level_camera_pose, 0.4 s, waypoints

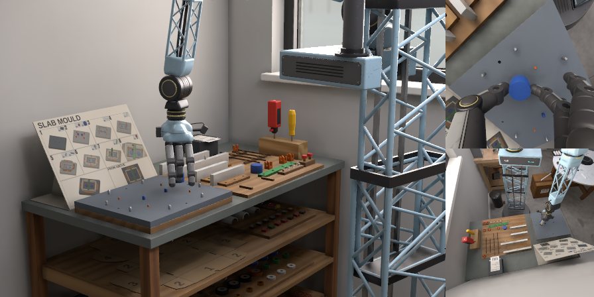R -149 587 2173, -1 100 -1, 22 0 -98, 37, tips 0 -31 175, 30 95 176, 0 29 178, -30 95 176. Base. Camera 1543, 0 23 97, 100 1 0
R463647793499600499522500402037t500500500i500500500m500500500r500500500 B500500500

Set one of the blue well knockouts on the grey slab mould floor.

R453649787499600499521500402022t500523492m500466486
